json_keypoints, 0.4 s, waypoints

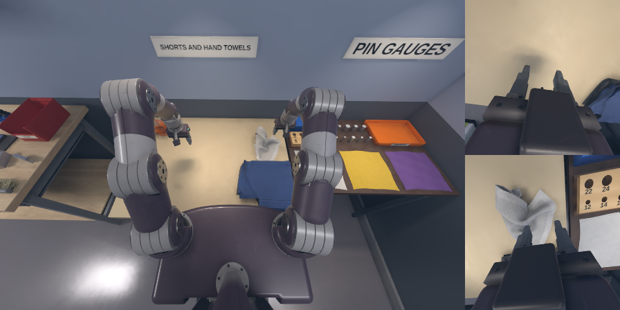R 592 -269 946, 23 0 -97, 0 -100 0, 48. L 503 252 974, 10 0 -100, 1 -100 0, 50. Base. Head 0 58. Camera 13 0 1626, 53 0 -85, 0 -100 0
{"right": {"points": [563.5, -269.1, 1063.0, 591.5, -235.2, 946.3, 591.7, -303.2, 946.4]}, "left": {"points": [491.0, 252.8, 1093.3, 503.0, 217.3, 974.0, 502.6, 287.7, 973.8]}, "base": [0.0, 0.0, 0.000], "head": [-0.001, 1.011]}

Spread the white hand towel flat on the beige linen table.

{"right": {"points": [606.1, -271.8, 1015.7, 647.0, -239.3, 902.9, 647.2, -304.3, 903.0]}, "left": {"points": [491.2, 252.6, 1093.3, 503.0, 217.1, 974.0, 502.6, 287.5, 973.8]}}
